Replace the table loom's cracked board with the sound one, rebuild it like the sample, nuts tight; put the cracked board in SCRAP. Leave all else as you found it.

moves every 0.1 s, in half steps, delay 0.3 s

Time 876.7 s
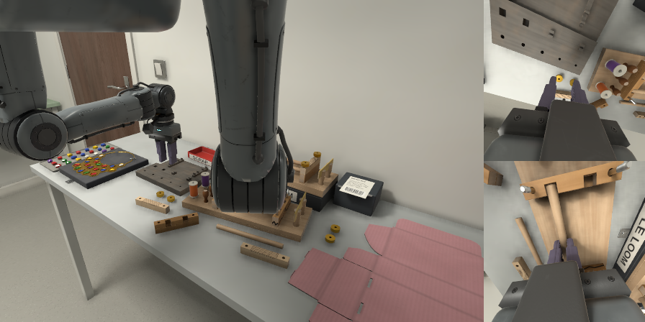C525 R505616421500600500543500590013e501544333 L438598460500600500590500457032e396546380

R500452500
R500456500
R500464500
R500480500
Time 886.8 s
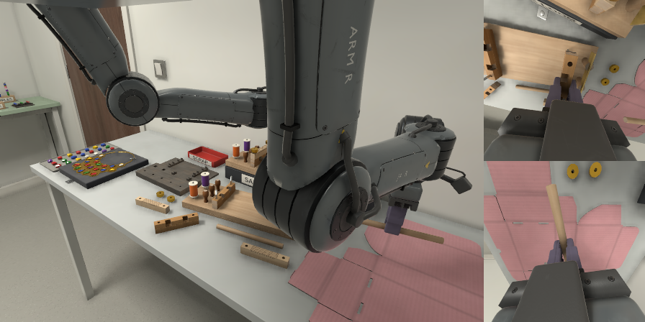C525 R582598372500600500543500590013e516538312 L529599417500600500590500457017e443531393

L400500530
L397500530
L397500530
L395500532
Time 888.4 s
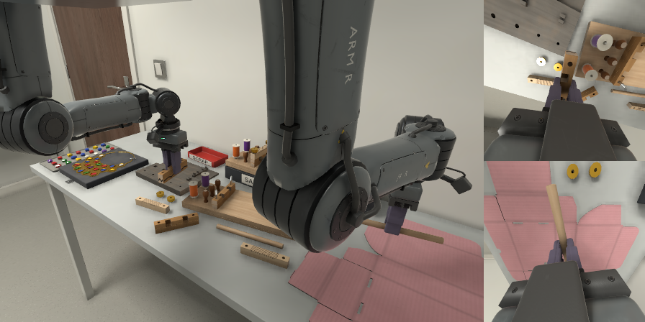C525 R582598372500600500543500590013e516538312 L444599444501600500590499457017e408537366

L398506532
L407520529
L441554520
L475586510
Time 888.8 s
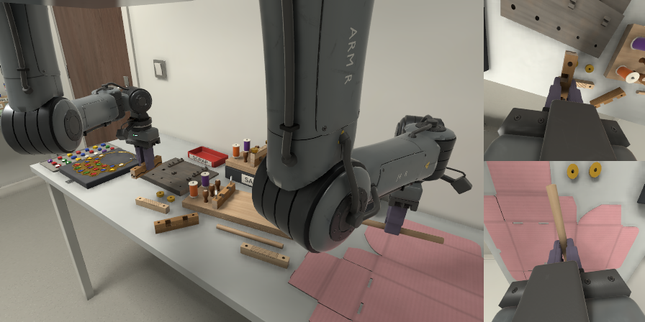C525 R582598372500600500543500590013e516538312 L421599451501600500590499457017e414537366

L493594499
L500584497
L504558498
L501532499500500500515
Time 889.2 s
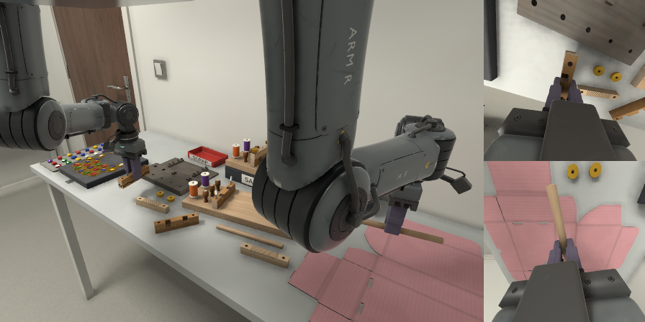C525 R582598372500600500543500590013e516538312 L410613455500600500590500457017e403538371

hold
L500502500
hold
hold
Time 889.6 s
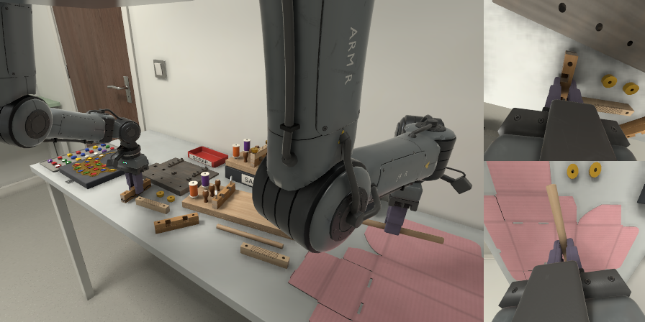C525 R582598372500600500543500590013e516538312 L410624454500600500590500457017e394537375

hold
L500486500
L500466500
L503440500501498499500
L508424494500490500500
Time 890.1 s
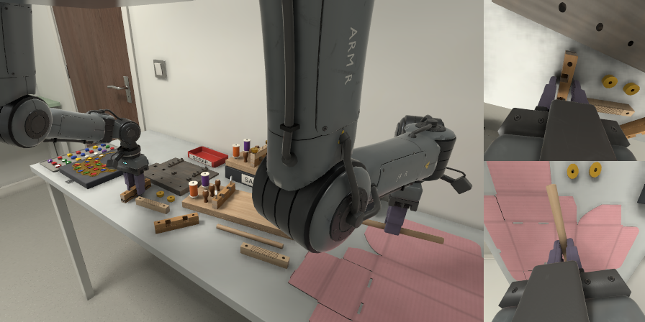C525 R582598372500600500543500590013e516538312 L410624454500600500590500457032e393537375

L527440473500460500500
L549468452500428500500
L559488441499412501500
L559498441499408501500
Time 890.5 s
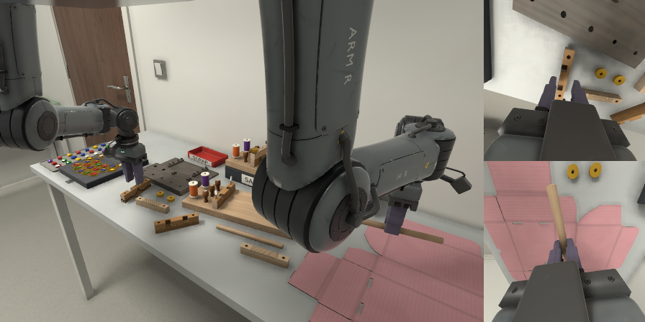C525 R582598372500600500543500590013e516538312 L410612454500600500592500460032e401537370

L558500442500406500500
L559500441501408499500
L561500442501408499500
L560500443500406500500
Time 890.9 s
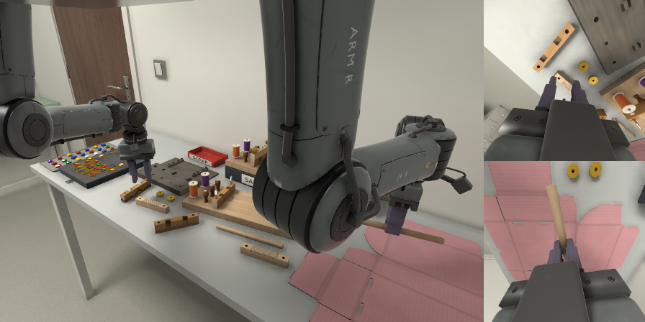C525 R582598372500600500543500590013e516538312 L422608442499600500598501521032e404535357

L560500443500408500500
L561500442500408500500
L559500441499406499500
L558502445500408500500e485502513
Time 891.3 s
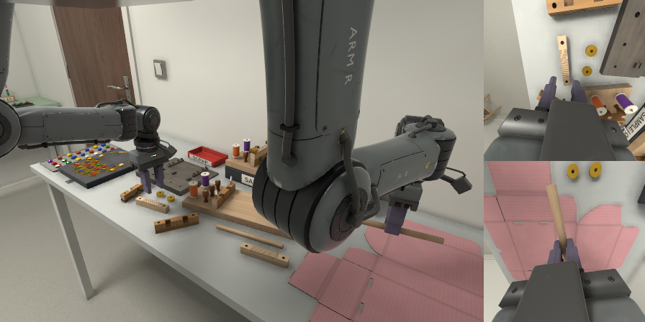C525 R582598372500600500543500590013e516538312 L435608429500600500560500580032e397532350

L553514448500418500500e498504514
L542526460500434500500e520504499
L526532475500462500500
L508530491500488500500
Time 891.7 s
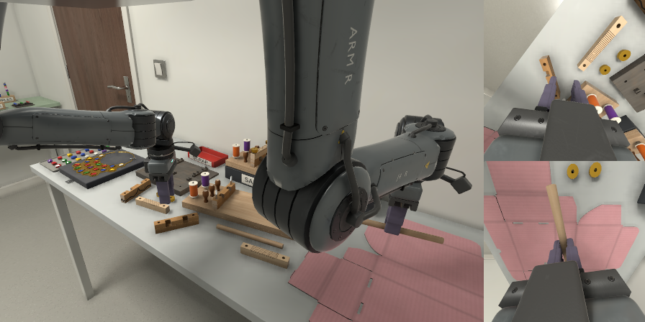C525 R582598372500600500543500590013e516538312 L448608416500600500494500600032e391531352

L500520500
hold
hold
hold
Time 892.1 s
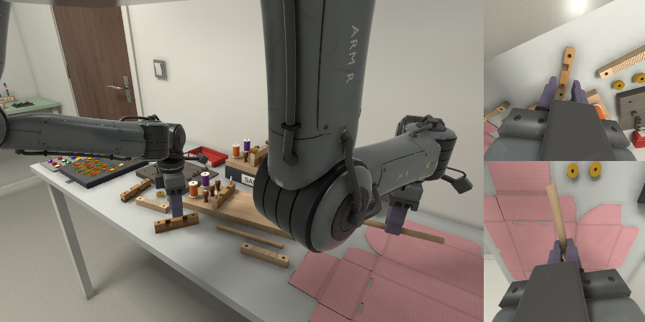C525 R582598372500600500543500590013e516538312 L454614410500600500463500593032e396532350

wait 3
L497510500
L496522499
L500528497
L500532497
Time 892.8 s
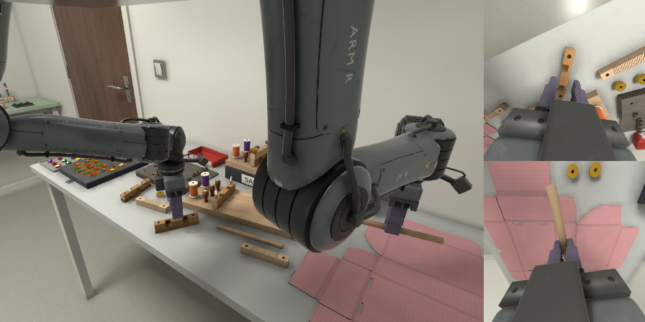C525 R582598372500600500543500590013e516538312 L454615410500600500463500593032e397532350

L500528500
L499522501
L499512501
L500504500
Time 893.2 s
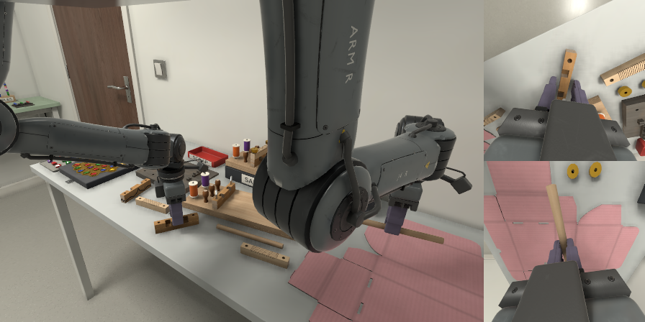C525 R582598372500600500543500590013e516538312 L454621410500600500463500593032e401532348

hold
L500500500500500500468
hold
hold
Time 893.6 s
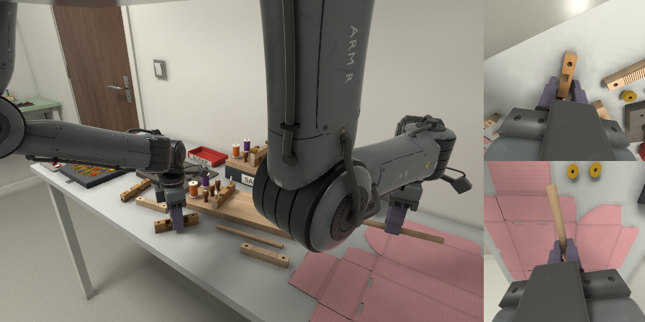C525 R582598372500600500543500590013e516538312 L454624410500600500464500593032e403532347

hold
hold
hold
hold
hold
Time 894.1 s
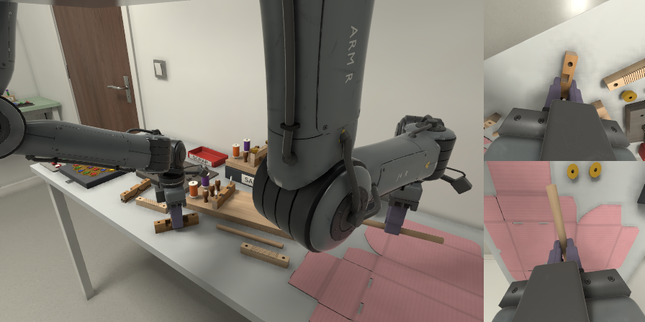C525 R582598372500600500543500590013e516538312 L454624410500600500464500593017e403532347

L500482500
L500462500500502500500
L499434501500508500500
L503410503500520500500
L517406505500544500500
L533418508499568501500
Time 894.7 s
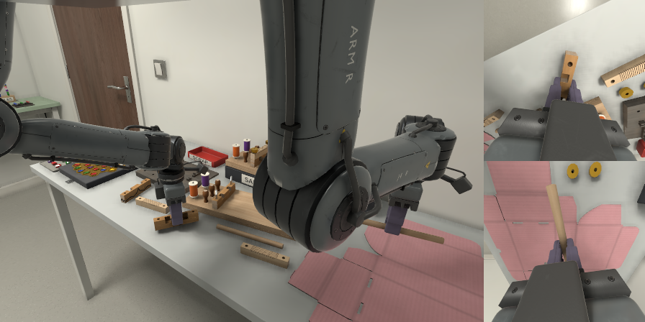C525 R582598372500600500543500590013e516538312 L454620410500600500464500593017e401531348

L560452514499586501500
L584484520499596499500
L599498522499598499500
L598500526500598500500
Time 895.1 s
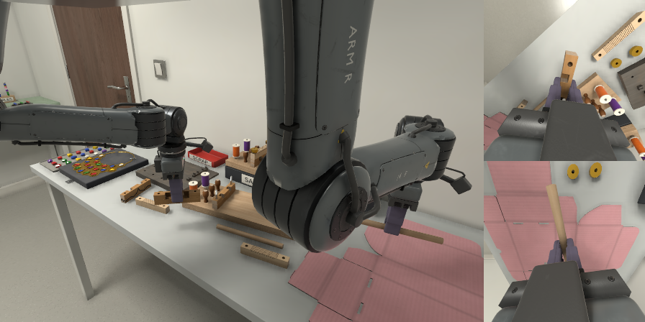C525 R581598372500600500543500590013e516538312 L457601411500600501495499600017e385533364

L595502527500598500500
L595502524499598499500
L596500522499598499500
L596500525500598500500
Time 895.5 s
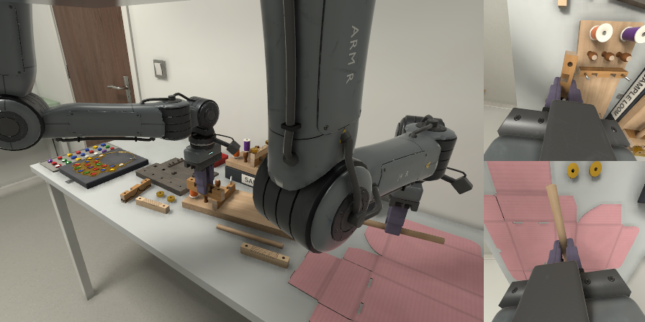C525 R582598372500600500543500590013e516538312 L477599415500600500564500577017e398537375

L593502525501596499500
L587502523500590497500
L567500515499568499500
L544498511500544500500
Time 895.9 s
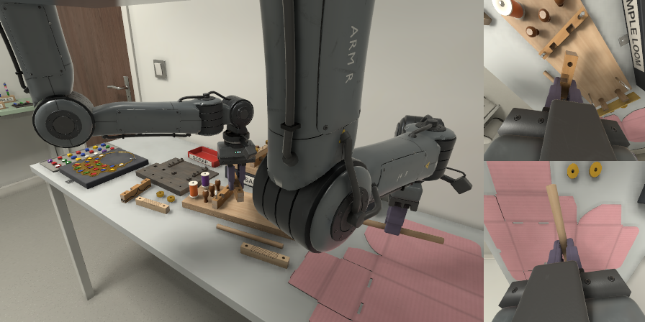C525 R582598372500600500543500590013e516538312 L498599420499600500599501512017e417538382

L519500506500522500500
hold
L499500499
hold
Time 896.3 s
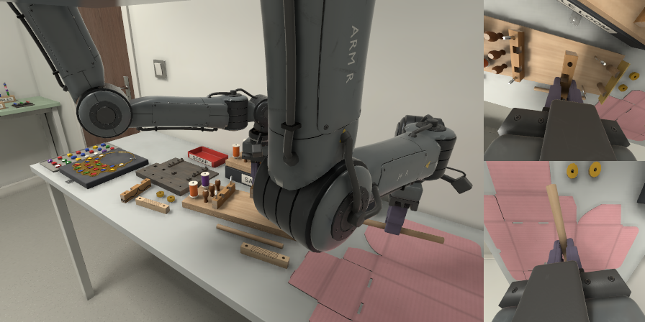C525 R582598372500600500543500590013e516538312 L514600424500600500591500460017e431536389

hold
hold
hold
hold
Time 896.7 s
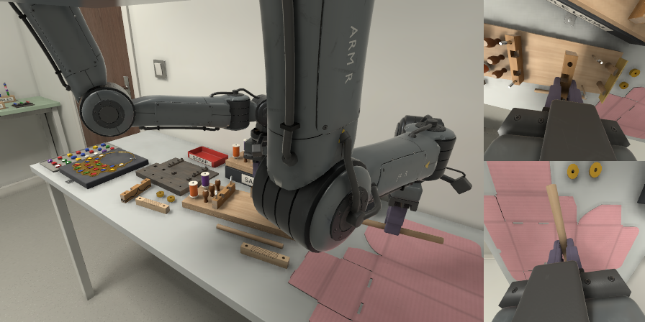C525 R582598372500600500543500590013e516538312 L514600424500600500590500457017e431535389

hold
Le502500510
L506500500
L518500495
L536500481
L554500473
L561502474
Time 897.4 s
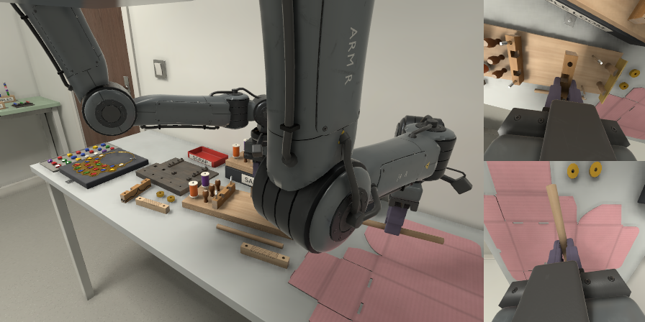C525 R582598372500600500543500590013e516538312 L514600424500600500590500457017e432535390

L551506479
L533510484
L514516491
L503516497
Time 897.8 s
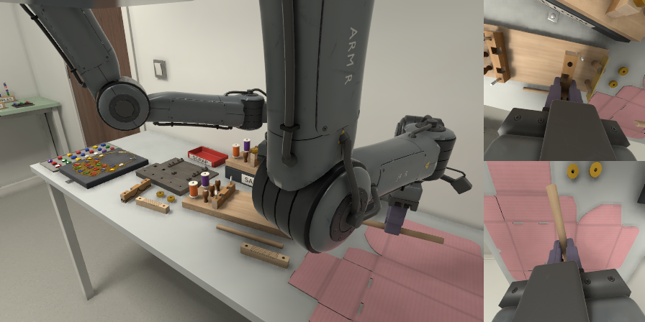C525 R582598372500600500543500590013e516538312 L525600419500600500590500457017e440533392

L499516501
L499512501
hold
hold
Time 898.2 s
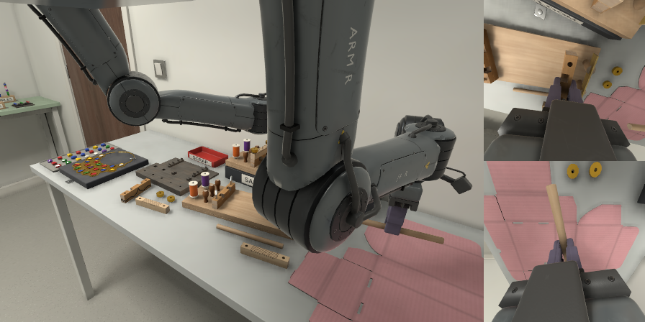C525 R582598372500600500543500590013e516538312 L529603417500600500590500457017e444531393

L500512500
L500524500
L500532500
L501536501
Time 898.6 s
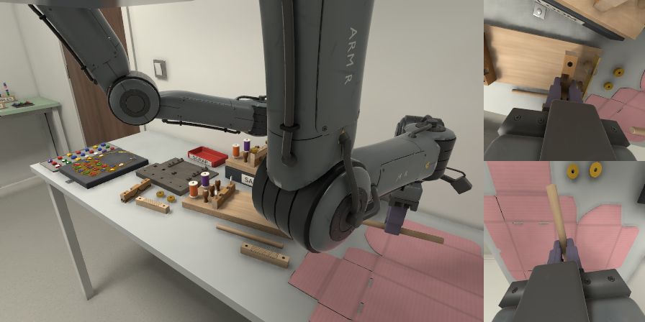C525 R582598372500600500543500590013e516538312 L529605417500600500590500457017e444531393

L500538500
L500534500e512490516
L500526500e511490518
L500518503e509494511
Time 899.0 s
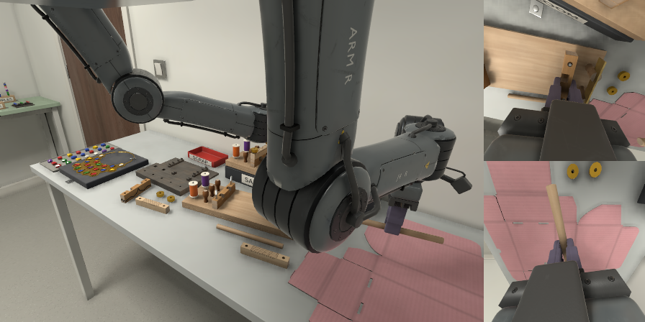C525 R582598372500600500543500590013e516538312 L529612417500600500590500457017e446530395

Le504496504
L501502499
hold
hold
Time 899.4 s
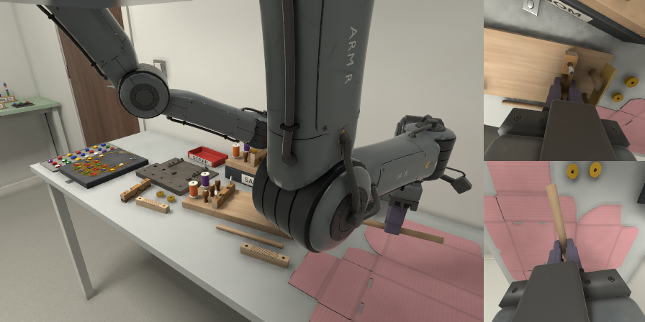C525 R582598372500600500543500590013e516538312 L529618417500600500590500457017e449528397

L500502500500500500515
hold
hold
hold
hold
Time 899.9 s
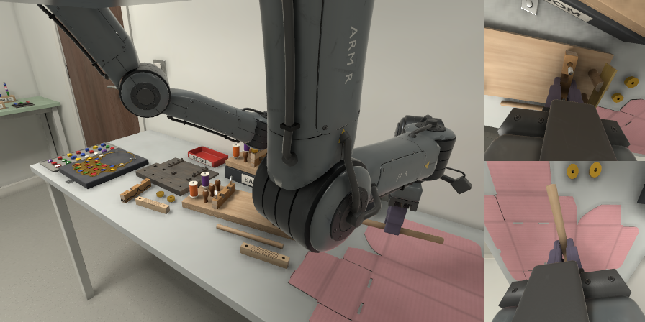C525 R582598372500600500543500590013e516538312 L529618417500600500590500457017e449528397

hold
L500496500
L500484500
L500468500
L500442500
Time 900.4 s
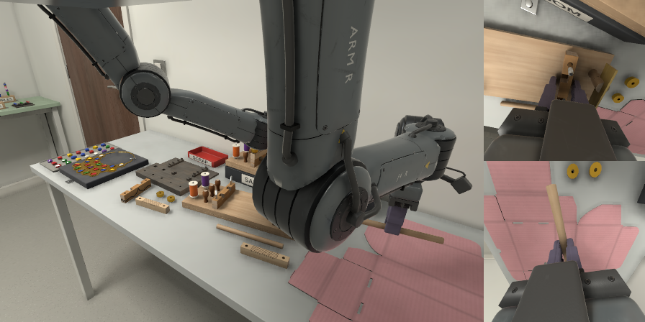C525 R582598372500600500543500590013e516538312 L529618417500600500590500457032e449527398

R499500501 L494422503500504500500
R486500509 L468430511500516500500
R468502520 L440452521500532500500
R441504535 L416478529501544501500
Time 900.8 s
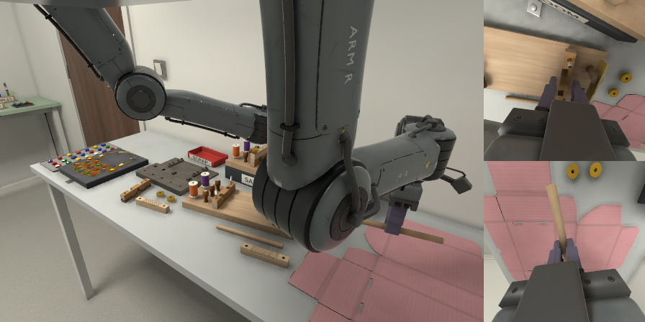C525 R582598372500600500543500590013e516538312 L529611417500600500590500457032e446529396

R420504549 L408492533500548500500
R412504555 L404500534499550501500
R411506557 L405502536500552503500
R411506557 L405500536500552500500
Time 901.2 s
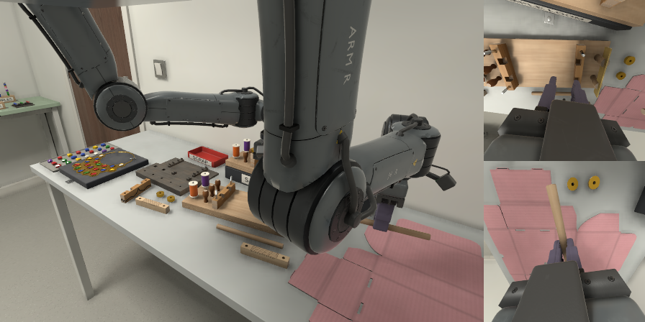C525 R575599376500600500543500590013e514538311 L518599421501600501579500439032e434534392

R409504558 L405500536500550500500
R408504557 L405500533500550503500
R409504558 L407498534500550503500
R411504559 L408500536500550500500
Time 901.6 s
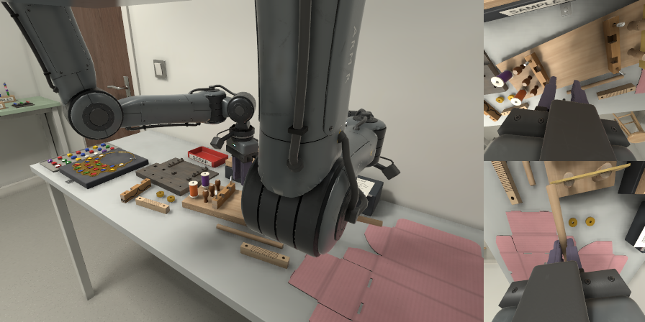C525 R555600389500600500543500590013e513538311 L497599429501600500550500413032e422537387

R409504558 L407500534500550500500
R409504558 L407500534500550500500e489502471
R411504557 L408498533500550500500e490500469
R412504555 L408500533500550503500e496500478
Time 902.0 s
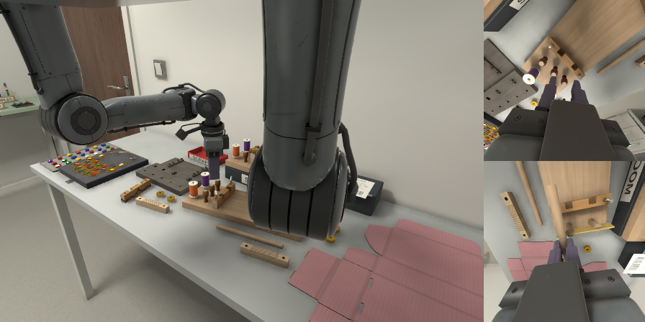C525 R535601402500600500543500590013e513538315 L476599437501600500513500401032e417538382

R416504554 L417500532500548503500e498500487
R435502541 L437498524500536500500e498500490
R460502526 L460498515500522500500e497498494
R482502511 L482500505501510501500e496500499
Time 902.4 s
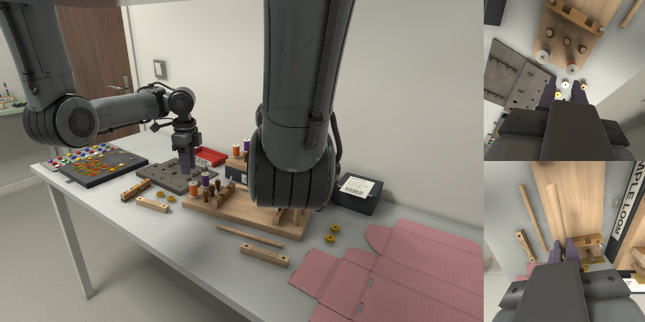C525 R515602415500600500543500590013e512536326 L456599445500600500475500403032e415538376

L496500502501504501500e497502500
Le497500500
hold
hold
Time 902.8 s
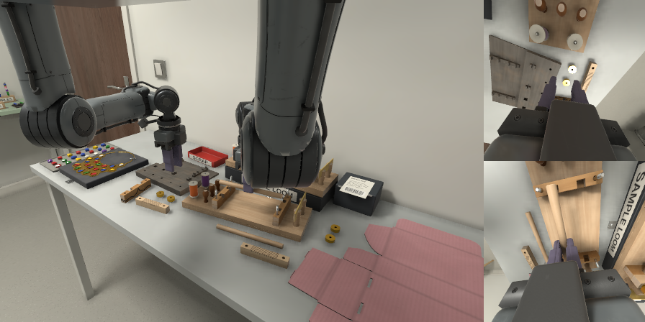C525 R505603421500600500543500590013e510534332 L446599449500600500458500409032e415538374

hold
hold
R500512500
R499526501
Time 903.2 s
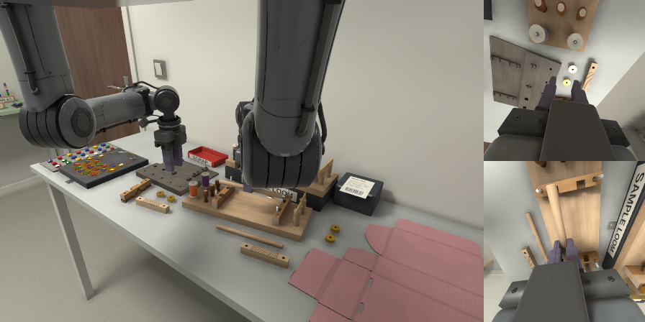C525 R505602421500600500543500590013e510534332 L446598449500600500457500410032e415538374

R499536501
R501540501
R500534500
R500524500
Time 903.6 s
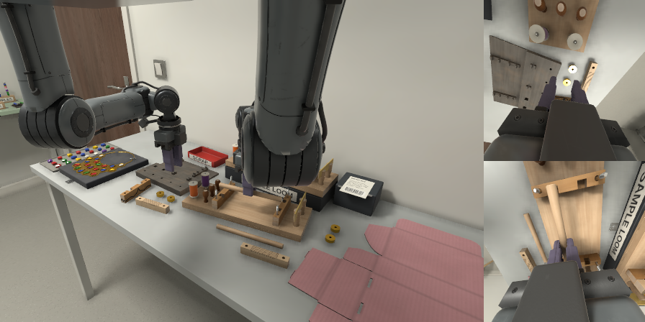C525 R505606422500600500543500590013e511534333 L446598449500600500457500410032e415538374

R500518500
R500516500
R500514500e493500502
R500512500e493500502
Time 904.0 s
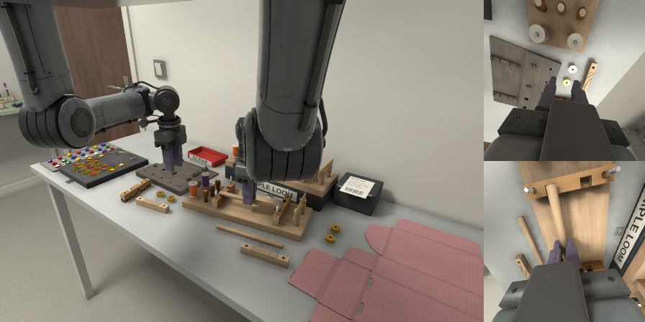C525 R505613422500600500543500590013e511533335 L446598449500600500457500410032e415538374

hold
hold
hold
hold
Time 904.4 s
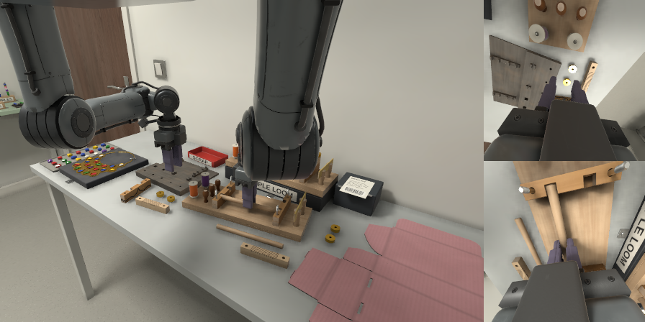C525 R505616422500600500543500590013e510533336 L446598449500600500457500410032e415538374

R500502500500500500515
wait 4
R500500500
R500492500
R500478500
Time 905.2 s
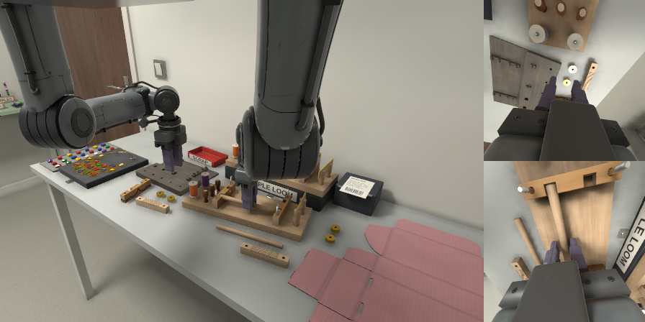C525 R505616422500600500543500590028e511533336 L446599449500600500457500410032e415538374

R501456499
R500432497
R499434475500500500504
R497462438
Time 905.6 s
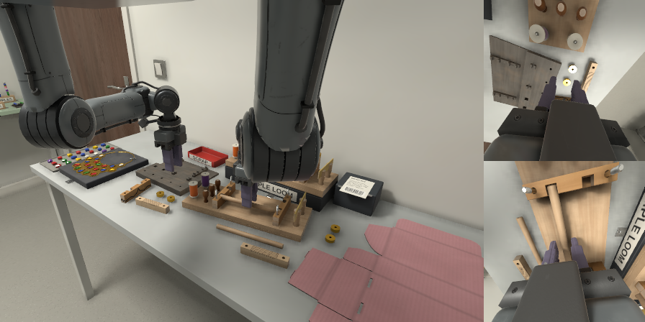C525 R505613422500600500543500590028e510534335 L446598449500600500457500410032e415538374

R497490411
R497506402
R496530421
R498560452
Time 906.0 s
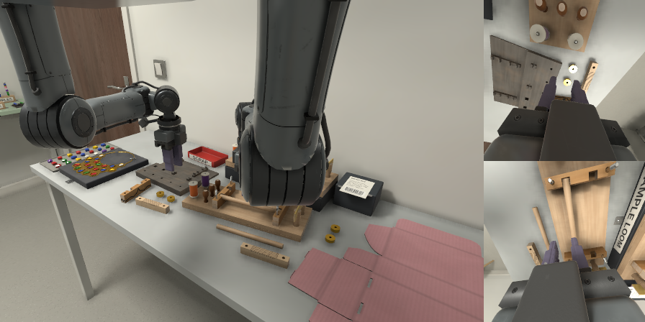C525 R505601413500600500543500590028e510536325 L446598449500600500457500410032e415538374

R499566480
R500552494
R501530499
L500500500
